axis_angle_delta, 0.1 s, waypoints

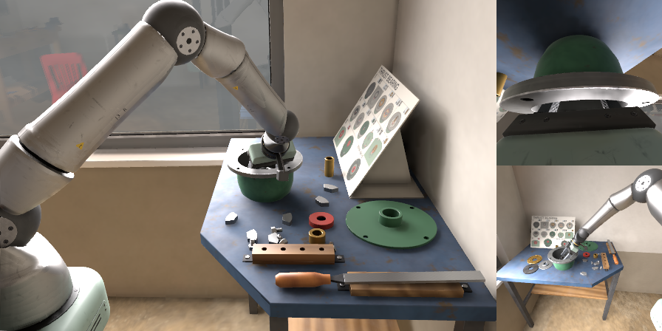R 571 -367 72, 61 22 -76, -36 93 -1, 68. Camera -461 -428 553, 91 9 -41, 8 -100 -5

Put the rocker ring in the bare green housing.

position: 0.0 0.0 0.0; rotation: 1.00 0.01 0.06 0.3; gripper: 6.6
